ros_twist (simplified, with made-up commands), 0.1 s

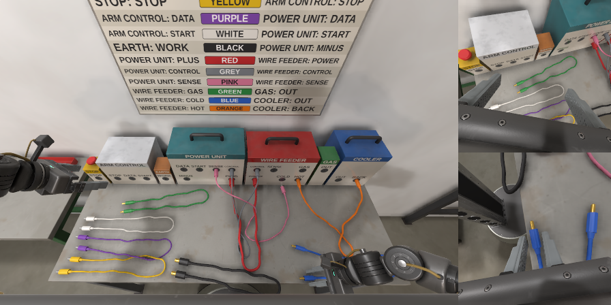R 216 -282 23, -1 49 -87, 100 2 0, 26. L 440 415 315, 50 -28 -82, -48 -88 0, 110. Base. Head 0 51. Camera 126 0 820, 62 0 -78, 0 -100 0

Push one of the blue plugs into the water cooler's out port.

right_twist: {linear: {x: 0.001, y: 0.002, z: -0.015}, angular: {x: 0.00, y: 0.00, z: 0.00}}
right_gripper: {position: 0.026}
left_twist: {linear: {x: 0.000, y: 0.000, z: 0.000}, angular: {x: 0.00, y: 0.00, z: 0.00}}
left_gripper: {position: 0.110}
cmd_vel: {linear: {x: 0.000, y: 0.000}, angular: {z: 0.00}}
head: {pan: 0.00, tilt: 0.00}
